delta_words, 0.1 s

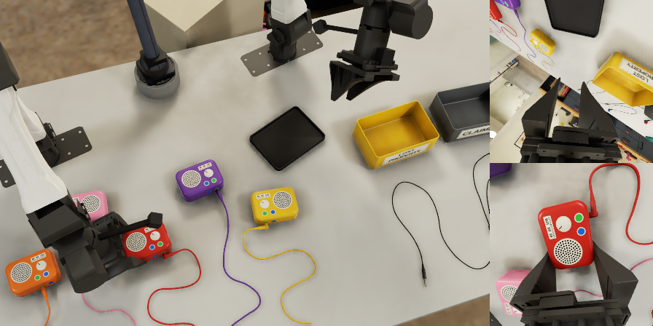R -199 1026 342, 26 96 10, 39 -1 -92, 65. L 204 886 611, -14 77 -63, 85 42 32, 38. Camera 1041, 1 89 46, 100 -1 0

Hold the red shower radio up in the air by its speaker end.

R close 10 L right 0
